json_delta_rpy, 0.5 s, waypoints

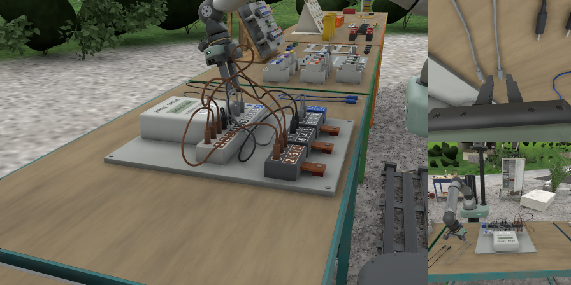R 625 51 856, -36 17 -92, -42 -91 0, 22. Base. Camera 195 1307 1170, 34 -87 -35, -93 -36 -1

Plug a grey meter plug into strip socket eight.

{"arm": {"position": {"x": -20.0, "y": 8.6, "z": -39.8}, "rotation": {"roll": 4.8, "pitch": 10.7, "yaw": 0.1}}, "base": {"forward": 0.0, "left": 0.1, "turn_left": 0.0}}
